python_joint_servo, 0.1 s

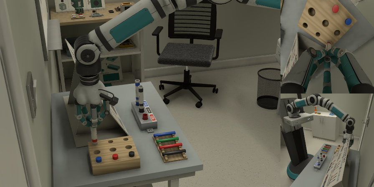R joints -13 67 53 -8 60 14, 766 134 129, 4 -11 -99, 100 5 4, 13, tips 0 -14 147, 15 -5 147, 9 12 147, -9 11 147, -12 -4 147. Torso joints 774. Base. Camera 490 1110 714, 11 -89 -44, -99 -11 -3
arm.servo_j([-0.227, 1.161, 0.924, -0.134, 1.039, 0.242])
arm.gripper.move(0.013)
arm.move_thumb(0.000, -0.014, 0.147)
arm.move_index(0.015, -0.005, 0.147)
arm.move_middle(0.009, 0.012, 0.147)
arm.move_ring(-0.009, 0.011, 0.147)
arm.move_little(-0.012, -0.004, 0.147)
torso.move(0.774)
base.move(0.000, 0.000, 0.000)

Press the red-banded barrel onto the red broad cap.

arm.servo_j([-0.227, 1.121, 0.937, -0.133, 1.066, 0.239])
arm.gripper.move(0.000)
arm.move_thumb(0.000, -0.006, 0.142)
arm.move_index(0.002, -0.001, 0.139)
arm.move_middle(0.001, 0.002, 0.139)
arm.move_ring(-0.001, 0.001, 0.140)
arm.move_little(0.000, 0.000, 0.139)
